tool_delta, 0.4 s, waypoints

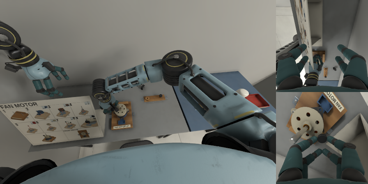R -172 541 234, -6 100 6, -67 0 -74, 22, tips 18 -18 131, 19 20 131, -19 8 128, -19 -7 127. L -357 336 250, 0 100 0, -11 0 99, 77, tips 18 47 131, 19 -47 131, -19 -47 131, -19 46 131. Base. Head -8 57. Camera 1451, 0 84 54, 100 0 0

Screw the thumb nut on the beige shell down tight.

R508514500491500392505t500497500i500502500m500505500r500494500 L500500500500500500499t500500500i500500500m500500500r500500500
